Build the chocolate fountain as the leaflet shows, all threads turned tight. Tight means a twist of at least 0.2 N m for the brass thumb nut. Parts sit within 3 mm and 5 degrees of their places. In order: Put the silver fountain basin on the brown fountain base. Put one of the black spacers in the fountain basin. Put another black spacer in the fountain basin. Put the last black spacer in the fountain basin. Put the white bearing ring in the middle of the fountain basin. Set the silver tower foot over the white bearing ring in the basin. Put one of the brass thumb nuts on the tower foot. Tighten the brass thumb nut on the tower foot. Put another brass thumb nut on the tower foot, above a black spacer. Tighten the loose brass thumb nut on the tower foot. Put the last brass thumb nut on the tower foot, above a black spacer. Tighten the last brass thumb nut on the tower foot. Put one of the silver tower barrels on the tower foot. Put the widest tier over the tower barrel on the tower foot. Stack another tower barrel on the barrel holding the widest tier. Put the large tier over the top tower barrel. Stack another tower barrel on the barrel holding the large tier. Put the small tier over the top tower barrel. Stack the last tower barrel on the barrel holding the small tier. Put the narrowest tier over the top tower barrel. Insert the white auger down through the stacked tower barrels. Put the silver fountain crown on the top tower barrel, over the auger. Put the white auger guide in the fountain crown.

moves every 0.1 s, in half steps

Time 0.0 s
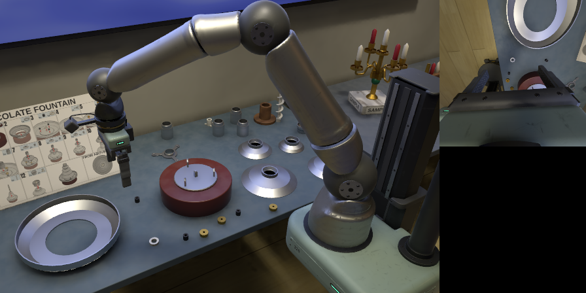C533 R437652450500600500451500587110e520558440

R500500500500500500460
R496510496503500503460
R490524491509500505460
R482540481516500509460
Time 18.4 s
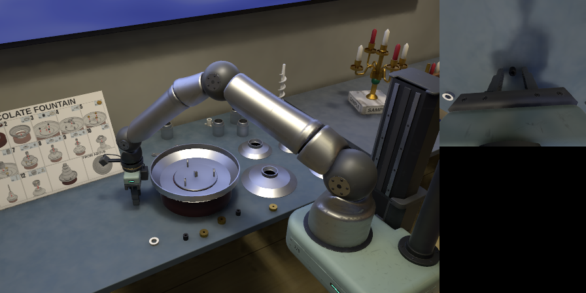C533 R433719503500600500493500600040e501604483

R500510500
hold
hold
hold
R500500500500500500460
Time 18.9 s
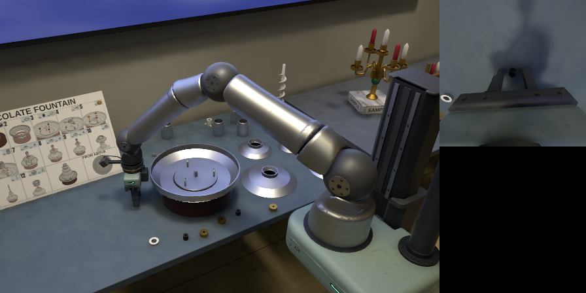C533 R433720503500600500493500600040e501605483

hold
hold
hold
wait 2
R500482500
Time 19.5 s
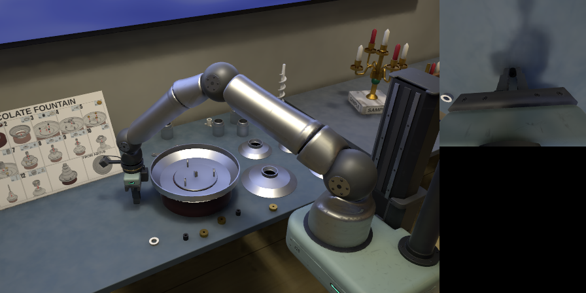C533 R433720503500600500493500600014e501605483

R500460500
R499436499
R499422499
R510410498500502500500
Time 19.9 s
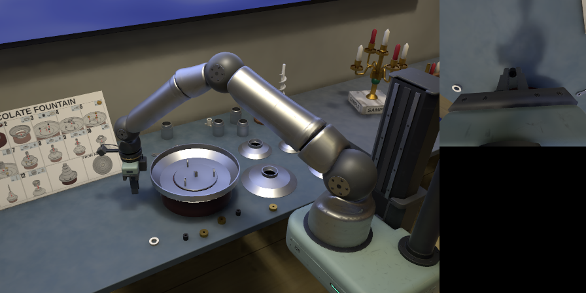C533 R432707503500600500493500600014e504597481

R521406497500504500500
R532406497499506499500
R541416496499506499500
R563446495500508500500e555436492
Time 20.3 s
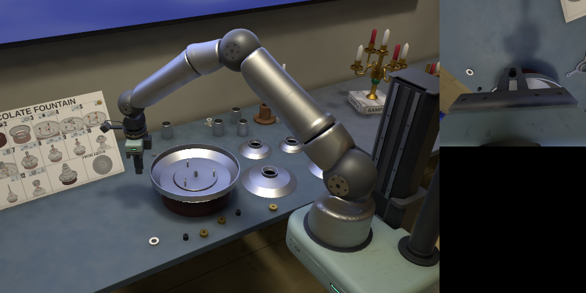C533 R439687502500600500497500600014e513581478

R586478493500512500500e561440495
R597496493499514499500
R599502491499516499500
R594508493499514499500
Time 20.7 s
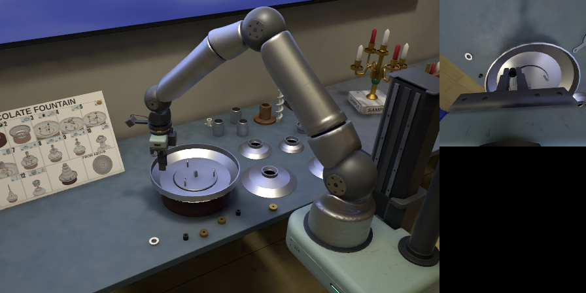C533 R457684501499600500505500600014e526569476

R586514493500512500500
R558524495501508499500
R530528497500504497500
R511522499499502499500
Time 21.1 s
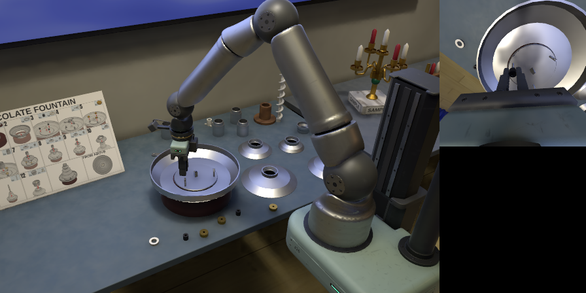C533 R473689499500600500514500599014e530565475

hold
hold
hold
hold
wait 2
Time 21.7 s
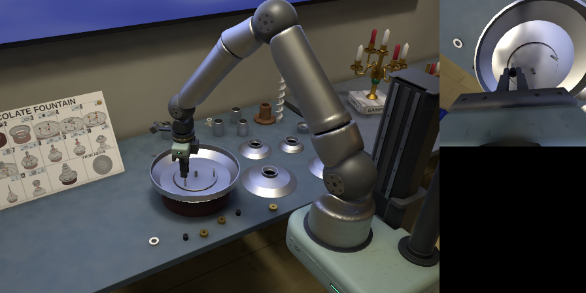C533 R473690499500600500514500599014e530565475

R500508500
R500516500
R500524500
R500528500
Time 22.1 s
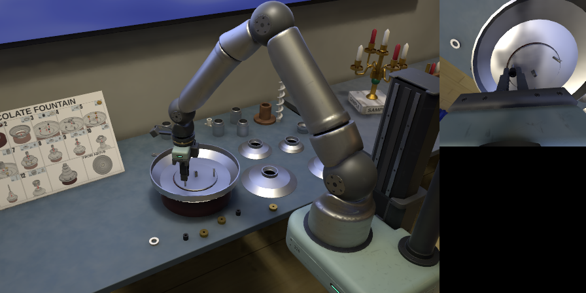C533 R473694499500600500514500599014e529567476

R499530499
R499528499
R500524500
R501518501
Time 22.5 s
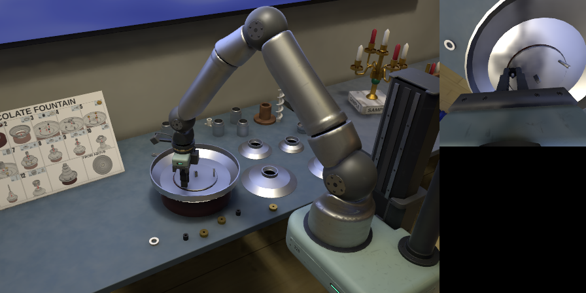C533 R473700499500600500514500599014e526570478

R500510500
hold
hold
hold
R500502500500500500516
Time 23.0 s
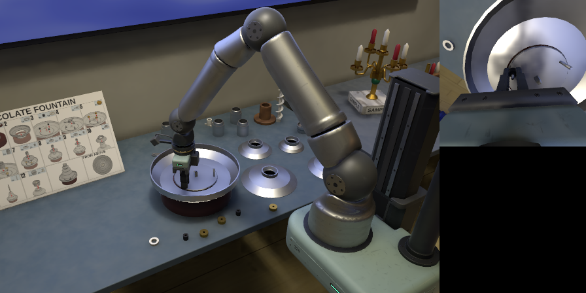C533 R473701499500600500514500599014e525571478

hold
hold
hold
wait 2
R500482500
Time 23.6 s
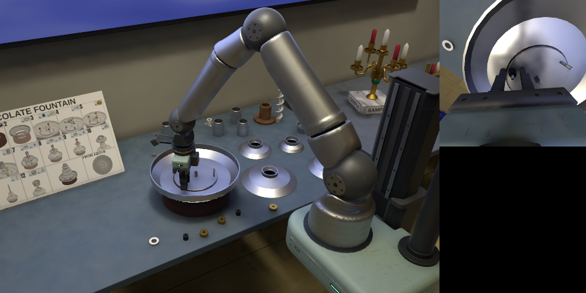C533 R473701499500600500514500599030e525571478

R500464500
R500448500
R501444501e530472487
R501450501e528478490
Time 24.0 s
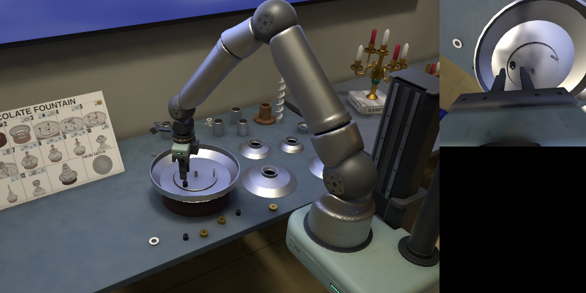C533 R473689499500600500514500599030e530566475

R500466500
R499482499
hold
hold
hold
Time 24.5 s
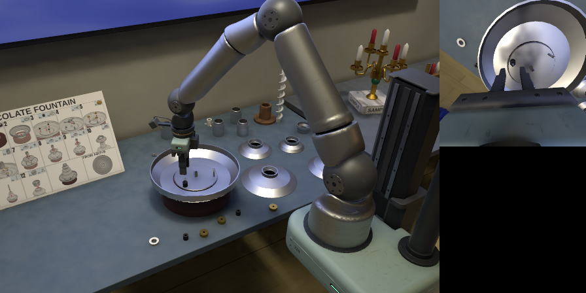C533 R473686499500600500514500599030e533563474

B498500497
B492500487
B484500472
B476500458
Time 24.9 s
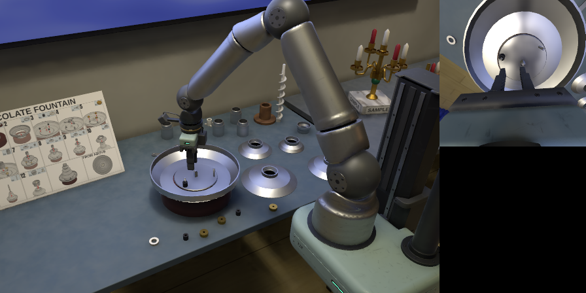C533 R481686508500600500520500598030e537563478

B469499447
B464497438
B461495432
B459493429
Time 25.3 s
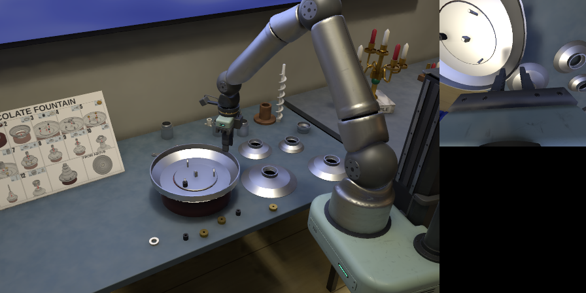C533 R512686535500600500538500592030e559563493

B459491429
B462489433
B467488439
B473488448
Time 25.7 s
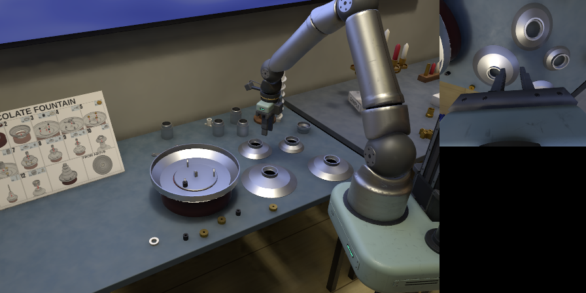C533 R547686559500600500556500583030e586563509

B479490459
B486494472
B494497487
hold
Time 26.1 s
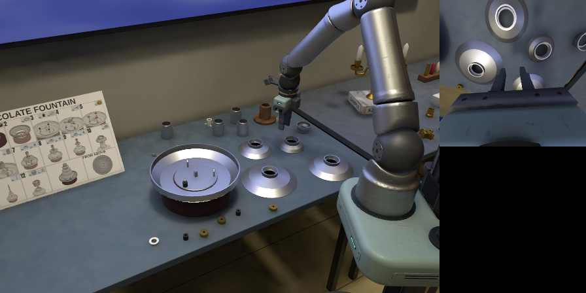C533 R560686566499600500562501578030e598563515

hold
hold
hold
R489500482502498502510
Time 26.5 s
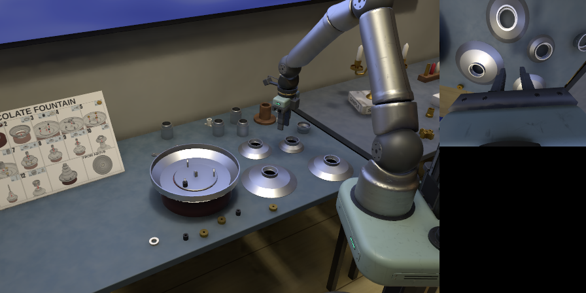C533 R559686565500600500562500579031e598563514

R479500461503498505500
R467498442505496505500
R458498426505494507500
R452498415506492509500
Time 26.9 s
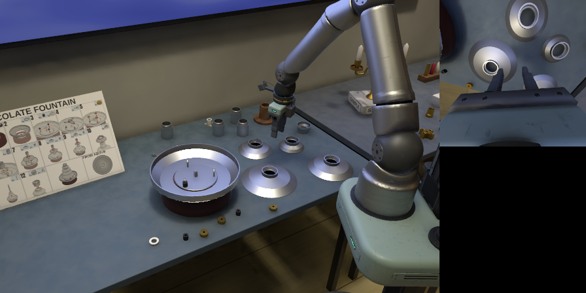C533 R552686553495600503559500581040e595559508

R451500411506494509500
R449500408506494509500
R447498408506492509500
R447498408506492509500
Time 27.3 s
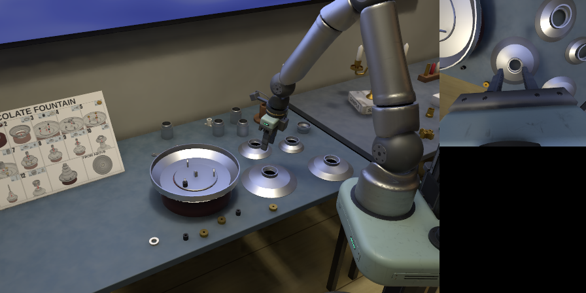C533 R541685533488599508555500584040e590554497

R449498408506492509500
R449498408506494511500
R447498408506494511500
R449500408504492509500
